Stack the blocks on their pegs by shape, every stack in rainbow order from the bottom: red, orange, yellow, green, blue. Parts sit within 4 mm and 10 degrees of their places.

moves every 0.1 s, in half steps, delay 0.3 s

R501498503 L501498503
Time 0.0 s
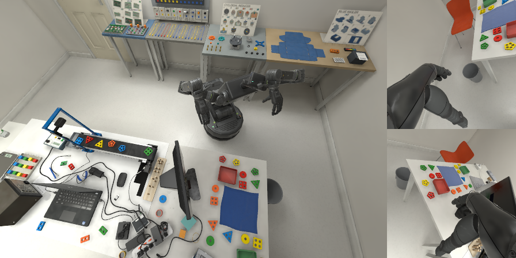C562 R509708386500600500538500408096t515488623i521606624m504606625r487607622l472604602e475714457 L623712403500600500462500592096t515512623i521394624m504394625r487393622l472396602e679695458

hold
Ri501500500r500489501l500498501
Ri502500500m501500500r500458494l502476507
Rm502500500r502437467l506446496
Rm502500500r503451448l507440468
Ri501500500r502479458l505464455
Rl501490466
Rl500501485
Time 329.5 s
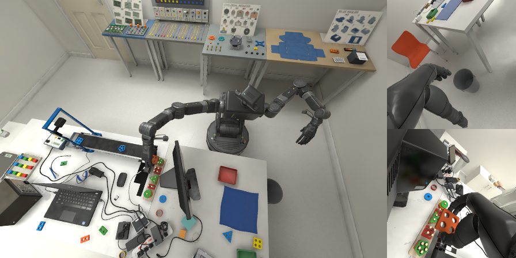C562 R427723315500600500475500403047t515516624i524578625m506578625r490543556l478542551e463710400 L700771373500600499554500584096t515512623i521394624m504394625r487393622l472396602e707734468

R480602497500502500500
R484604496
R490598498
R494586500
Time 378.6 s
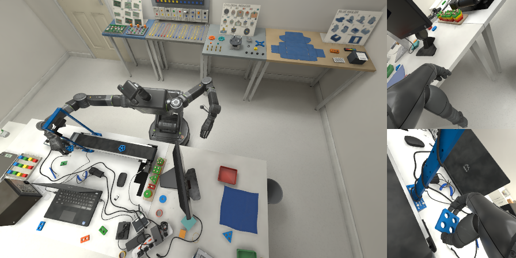C562 R250758354500600500535500407047t515515624i524578625m506578625r490542556l478542551e267726446 L514771391500600500556500583096t515512623i521394624m504394625r487393622l472396602e523735486

B445522477
B441524476
B441524476
B444522477
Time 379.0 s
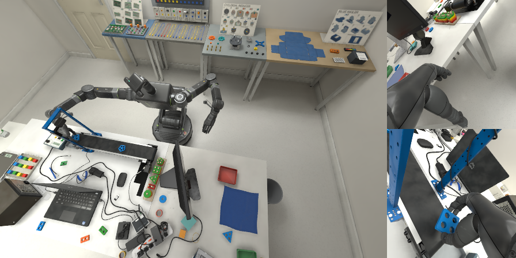C562 R255757383500600499530499405047t515515624i524578625m506578625r490542556l478542551e277726473 L521771405500600499560500580096t515512623i521394624m504394625r487393622l472396602e535735498

B449520479
B456518482
B466514486
B478508491
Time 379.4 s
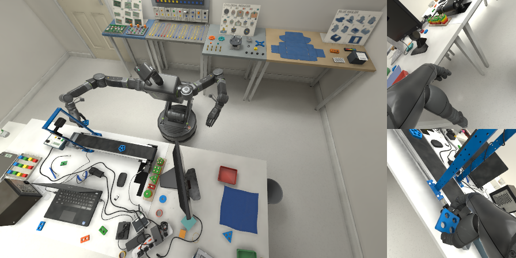C562 R263756416500600499524499403047t515515624i524578625m506578625r490542556l478542551e291726503 L529771419500600499565501576096t515512623i521394624m504394625r487393622l472396602e550735511

B491504496
B499508503
B500520510
B498535518
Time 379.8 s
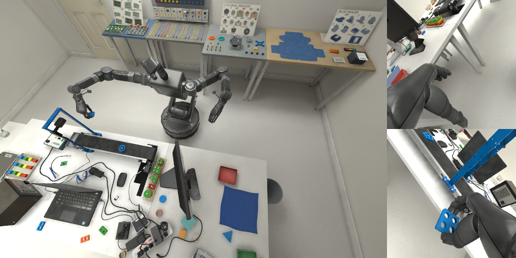C562 R268756430500600499521499402047t515515624i524578625m506578625r490542556l478542551e298726516 L534771426500600499568501574096t515512623i521394624m504394625r487393622l472396602e557735517

B497548524
B496555528
B496558529
B496555528
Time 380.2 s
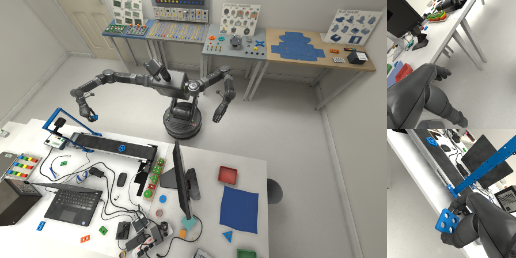C562 R285757417500600499525499403047t515515624i524578625m506578625r490542556l478542551e311726506 L551771426500600499564500577096t515512623i521394624m504394625r487393622l472396602e570735519

B496548524
B497539519
B499525512
B501510507
